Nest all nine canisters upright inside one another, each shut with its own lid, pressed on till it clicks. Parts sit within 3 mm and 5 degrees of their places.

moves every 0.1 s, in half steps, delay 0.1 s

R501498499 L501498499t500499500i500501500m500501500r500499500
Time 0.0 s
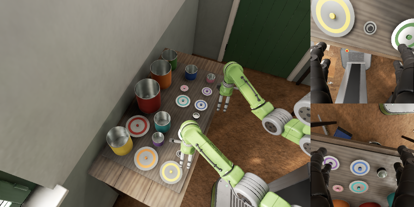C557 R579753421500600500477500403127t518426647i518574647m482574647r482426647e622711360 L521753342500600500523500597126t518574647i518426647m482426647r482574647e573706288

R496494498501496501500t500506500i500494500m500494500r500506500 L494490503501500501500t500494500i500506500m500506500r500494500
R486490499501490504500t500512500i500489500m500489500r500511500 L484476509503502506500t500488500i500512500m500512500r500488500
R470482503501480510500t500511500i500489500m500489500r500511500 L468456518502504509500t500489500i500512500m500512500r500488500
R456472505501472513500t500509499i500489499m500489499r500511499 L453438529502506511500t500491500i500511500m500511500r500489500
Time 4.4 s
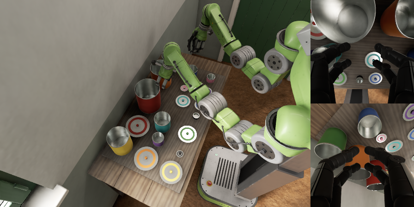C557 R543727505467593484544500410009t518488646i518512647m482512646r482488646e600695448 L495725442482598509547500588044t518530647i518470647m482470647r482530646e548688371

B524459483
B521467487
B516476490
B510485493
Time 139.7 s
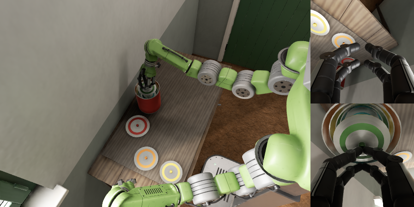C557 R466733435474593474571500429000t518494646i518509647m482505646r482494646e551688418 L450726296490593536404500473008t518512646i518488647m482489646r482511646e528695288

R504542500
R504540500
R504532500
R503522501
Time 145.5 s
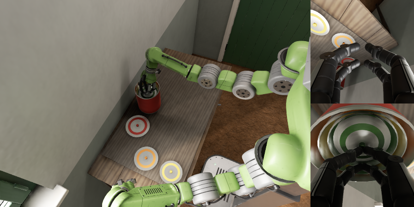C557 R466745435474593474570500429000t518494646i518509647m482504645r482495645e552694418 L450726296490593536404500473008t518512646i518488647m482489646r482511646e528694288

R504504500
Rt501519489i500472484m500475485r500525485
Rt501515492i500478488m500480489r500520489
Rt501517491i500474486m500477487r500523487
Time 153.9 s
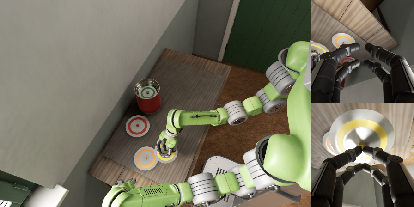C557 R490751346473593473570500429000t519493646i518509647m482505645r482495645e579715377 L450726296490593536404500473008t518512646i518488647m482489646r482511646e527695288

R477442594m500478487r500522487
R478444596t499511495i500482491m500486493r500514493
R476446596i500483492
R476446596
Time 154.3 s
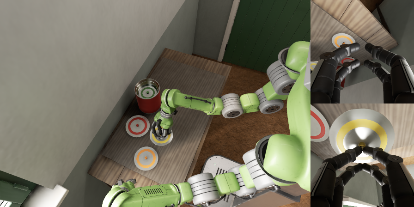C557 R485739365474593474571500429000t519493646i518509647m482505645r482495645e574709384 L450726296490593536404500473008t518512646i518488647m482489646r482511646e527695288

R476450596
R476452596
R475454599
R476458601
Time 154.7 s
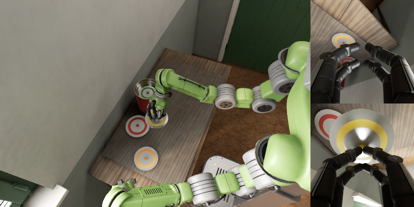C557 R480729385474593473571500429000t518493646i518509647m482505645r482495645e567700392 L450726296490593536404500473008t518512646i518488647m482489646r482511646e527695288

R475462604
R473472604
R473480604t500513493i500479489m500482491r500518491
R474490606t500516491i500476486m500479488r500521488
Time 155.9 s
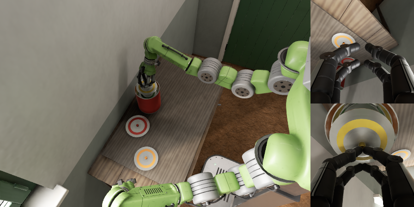C557 R466729435474593473571500429000t519494646i518509647m482505645r482495645e551685418 L450726296490593536404500473008t518512646i518488647m482489646r482511646e528695288

Rt500511495i500483492m500486493r500513494
hold
Rr500514493
R504502500
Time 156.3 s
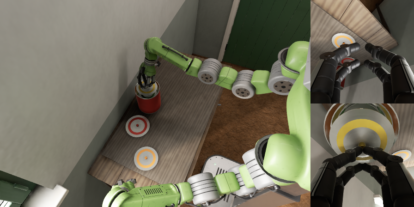C557 R466729435474593474571500429000t519494646i518509647m482505645r482495645e551686418 L450726296490593536404500473008t518512646i518488647m482489646r482511646e528695288

R504512500
R504524500
R504534500
R504538500
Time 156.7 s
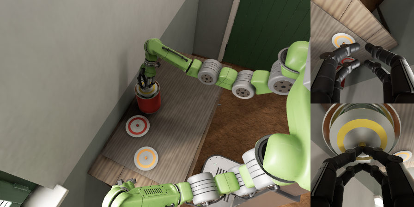C557 R466732435474593474571500429000t519494646i518509647m482505645r482495645e551687418 L450726296490593536404500473008t518512646i518488647m482489646r482511646e528695288

R504534500
R504524500
R504518500
R504516500
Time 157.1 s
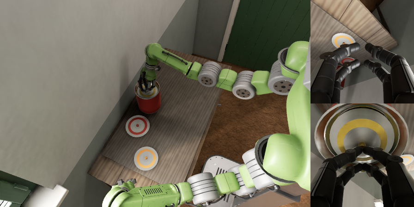C557 R466738435474593474571500429000t519494646i518509647m482505645r482495645e552691418 L450726296490593536404500473008t518512646i518488647m482489646r482511646e528695288

R504516500
R506520499t500512494i500481490m500484492r500516492
R508528498t500514492i500477488m500481489r500519489
R508534498t500517491i500474486m500477487r500523487
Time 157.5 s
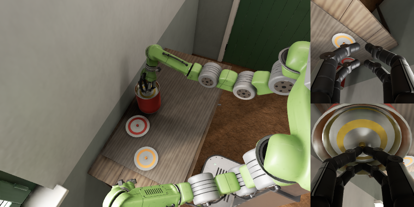C557 R466740435473593474570501429000t519494646i518509647m482505645r482495645e552692418 L450726296490593536404500473008t518512646i518488647m482489646r482511646e528695288

R506536499t500519489i500471483m500474484r500526484
R506534499498500496500t500522488i500468480m500471482r500529482
Rt500524486i500465477m500469479r500531479
hold
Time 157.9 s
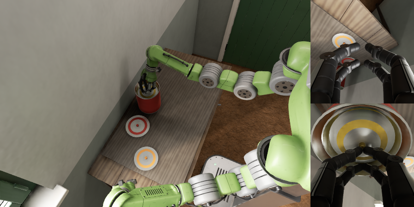C557 R466741435472593475570502429000t519494646i518509646m482505645r482495645e552693417 L451726296490593536404500473008t518512646i518488647m482489646r482511646e527695288

R507530501
R507522501
R504510500
R503502501
R503496501
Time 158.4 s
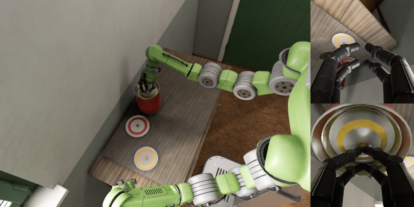C557 R466741435473593475570501429000t518494646i518509647m482505645r482495645e552692417 L450726296490593536404500473008t518512646i518488647m482489646r482511646e527695288

hold
R504496500
Rt500521488i500467480m500472482r500528482
Rt500516492i500475486m500479488r500521488
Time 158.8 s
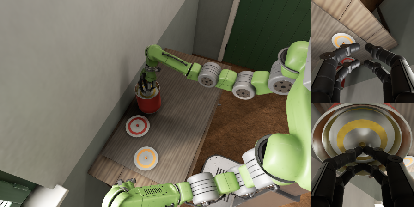C557 R466741435474593474570500429000t519494646i518509647m482505645r482495645e552692417 L450726296490593536404500473008t518512646i518488647m482489646r482511646e527695288

Rt500510495i500482491m500486493r500513493
hold
Rt500509496i500484492m500488494r500512494
R504498500t500503498i500491496m500495497r500505497
Rt500497500i500500499m500503500r500497500
Rt500495501i500503500m500506501r500494501
R503498501t500494501
R503498501t500496501
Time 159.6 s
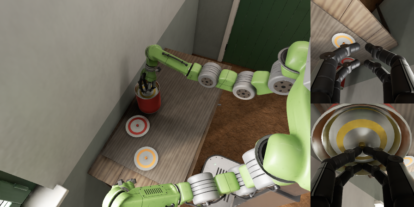C557 R466741435474593474570500429002t519491646i518509646m482508646r482492645e552692417 L450726296490593536404500473008t518512646i518488647m482489646r482511646e528694288

R504486500t500499500
R504466500
R504448498
R505440491
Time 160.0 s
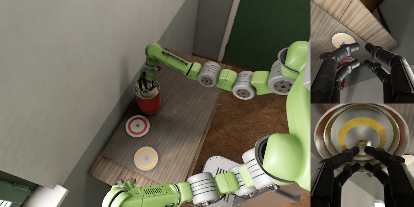C557 R466738435474593474570500429008t519488647i518512647m482511646r482489646e552690418 L450726296490593536404500473008t518512646i518488647m482489646r482511646e528695288

R502444472
R502454445
R500472418
R499490398
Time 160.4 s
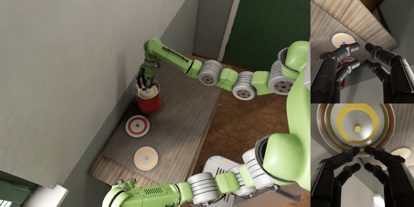C557 R466727430473593474570501429008t519488647i518512647m482511646r482489646e552686415 L450726296490593536404500473008t518512646i518488647m482489646r482511646e528695288

R498512387e502532445 Le496498500
R499526389e505538446
R499538394
R498544396
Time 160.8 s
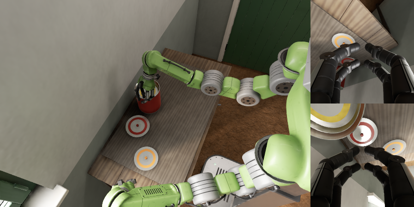C557 R465728407474593475570501429008t519488647i518512647m482511646r482489646e553692403 L450726296491593536404500473008t518512646i518488647m482489646r482511646e528694288

R500548395
R501550397
R500552400
R500554400
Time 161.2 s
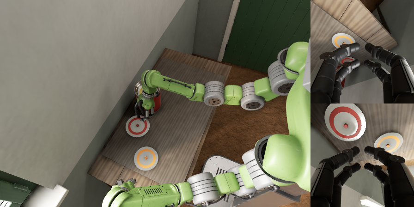C557 R464738386474593474570500429008t519488647i518512647m482511646r482489646e555699393 L450726296490593536404500473008t518512646i518488647m482489646r482511646e528694288

R500556400
R499556402
R500558404
R501560406
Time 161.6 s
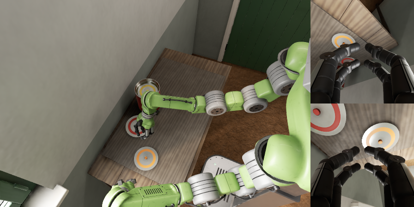C557 R463750365474593474570500429008t519488647i518512647m482511646r482489646e556705383 L450726296490593536404500473008t518512646i518488647m482489646r482511646e528694288

R500562413
R501560426
R503554447
R501540470
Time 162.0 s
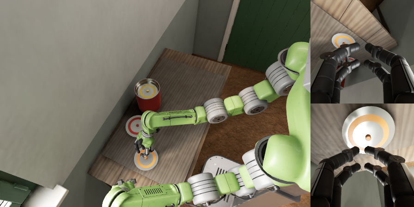C557 R462761348474593474570500429008t519488647i518512647m482511646r482489646e555708375 L450726296490593536404500473008t518512646i518488647m482489646r482511646e528694288

R501526488
R504510498
hold
hold
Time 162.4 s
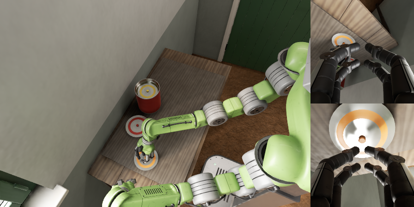C557 R462770342474593474570500429008t519488647i518512647m482511646r482489646e555709373 L450726296490593536404500473008t518512646i518488647m482489646r482511646e528694288

hold
R503510501
R504520500
R504524500
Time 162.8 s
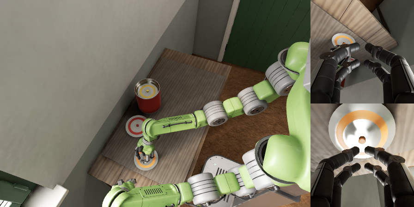C557 R462771342474593474570500429008t519488647i518512647m482511646r482489646e555709373 L450726296490593536404500473008t518512646i518488647m482489646r482511646e528694288

R503518501
R503512501
R503506501
hold
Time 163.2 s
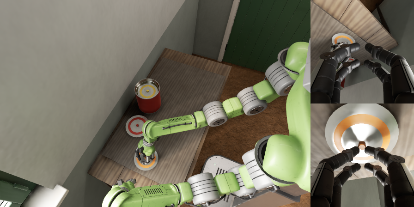C557 R462775342474593474570500429008t519488647i518512647m482511646r482489646e554710373 L450726296490593536404500473008t518512646i518488647m482489646r482511646e528694288

hold
hold
Rt500505500i500495500m500496500r500504500
hold
R504500503t500505500i500495500m500495500r500504500
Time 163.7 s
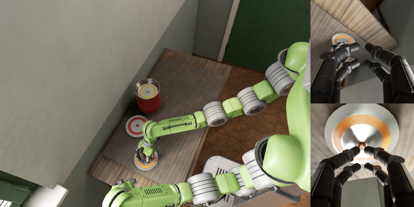C557 R462775342474593474570500429004t519490647i518510647m482510647r482490646e554710373 L450726296490593536404500473008t518512646i518488647m482489646r482511646e528694288

Rt500505500i500494500m500495500r500504500
Rt500504498i500493497m500495498r500505498
Rt500513493i500479489m500482490r500518490
Rt500521487i500467479m500471481r500529481
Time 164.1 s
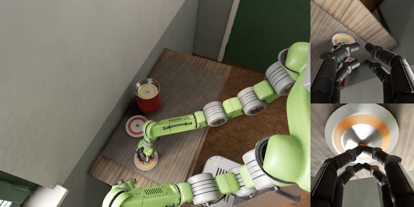C557 R462775342474593474570500429000t519494647i518509648m482506647r482493647e554710373 L450726296490593536404500473008t518512646i518488647m482489646r482511646e528694288

Rt500525485i500464475m500468478r500532478
hold
R504500500
hold
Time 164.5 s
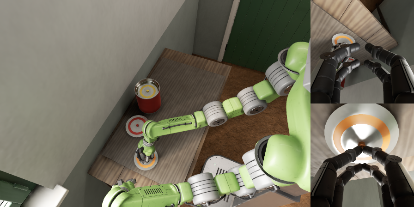C557 R462775342474593474570500429000t519493647i518509647m482505645r482495645e554710373 L450726296490593536404500473008t518512646i518488647m482489646r482511646e528694288

hold
R503492501
R503478501
R503456510t499522486i500467478m500472482r500528482
R504436527t499516491i500475485m500480489r500520489
R505426547t500513493i500480489m500485492r500515492
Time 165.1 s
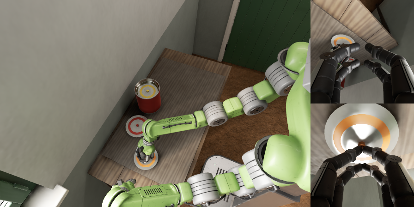C557 R462771343474593474570500429000t519493647i518509647m482505645r482495645e555709373 L450726296490593536404500473008t518512646i518488647m482489646r482511646e528694288

R505422564t500515492i500476487m500481490r500519490
R506422575t500518490i500473484m500478487r500522487
R505424582t499520489i500470481m500475484r500525485
R504426585t499522487i500467478m500472482r500528482
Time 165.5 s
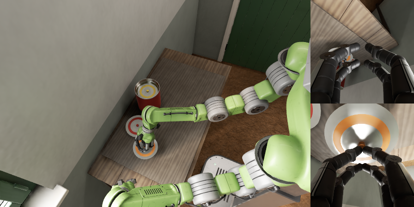C557 R463756354473593474570500429000t519493646i518508647m482505645r482495645e556707379 L450726296490593536404500473008t518512646i518488647m482489646r482511646e528694288

R505430587t499524485i500464475m500469479r500531479
R507432586
R507432586
R506434589
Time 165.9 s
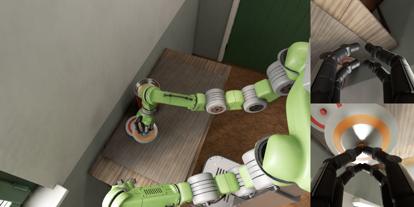C557 R463741372473593474570500429000t519493646i518508647m482505645r482495645e556701387 L450726296490593536404500473008t518512646i518488647m482489646r482511646e528694288

R507436590t500522487i500467478m500472482r500528482
R507444586t500516491i500475485m500480489r500520489
R507452577t500511494i500481490m500487493r500513493
R506464562
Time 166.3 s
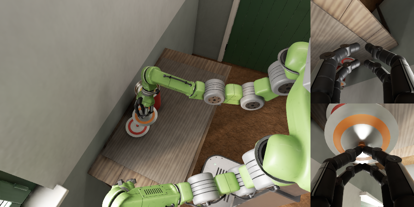C557 R464729390473593474570500429000t519493646i518508647m482505645r482495645e554694395 L450726296490593536404500473008t518512646i518488647m482489646r482511646e528694288

R503474543
R503486525r500514493
hold
hold
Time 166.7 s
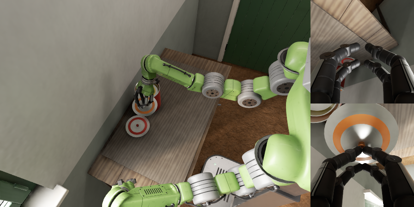C557 R464723400474593474570500429000t519493646i518508647m482505645r482494645e553689400 L450726296490593536404500473008t518512646i518488647m482489646r482511646e528694288

hold
hold
R505492520
R506484544
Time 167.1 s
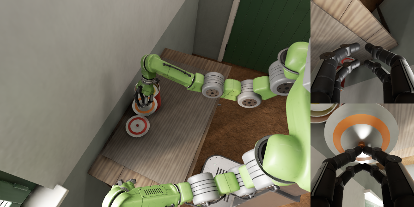C557 R464723400474593474570500429000t519493646i518508647m482505645r482494645e553689400 L450726296490593536404500473008t518512646i518488647m482489646r482511646e528694288

R507480572
R507484595
R508494607
R507506606
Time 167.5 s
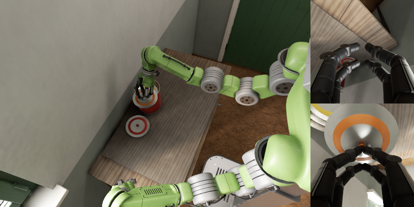C557 R465720413474593474570500429000t519493646i518508647m482505645r482494645e552685407 L450726296490593536404500473008t518512646i518488647m482489646r482511646e528694288

R508524589
R507536572t499514493i500478488m500483491r500517491
R506546544t499517491i500475485m500479488r500521488
R504548522t499519490i500472483m500476486r500524486
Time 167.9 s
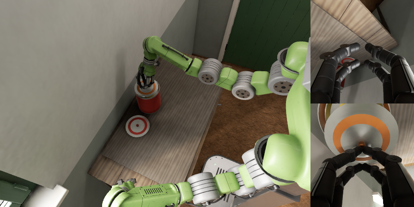C557 R466725432474593474571500429000t519493646i518508647m482505645r482494645e551684416 L450726296490593536404500473008t518512646i518488647m482489646r482511646e528694288

R505542506t500521488i500468480m500473483r500527484
R505532502t500516492i500476486m500481489r500519490
R504524500t500512494i500482490m500486493r500513493
R504520498
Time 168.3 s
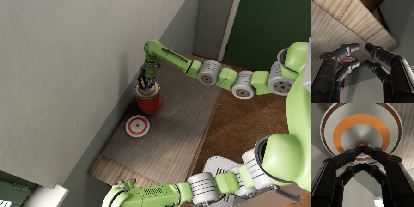C557 R466734435474593474571500429000t519493646i518508647m482505645r482495645e551688418 L450726296490593536404500473008t518512646i518488647m482489646r482511646e528694288

R504520500m500486493
R504520500r500514493
R506526499t500514493i500478488m500483491r500518491
R508534498t500516492i500474486m500479489r500521489
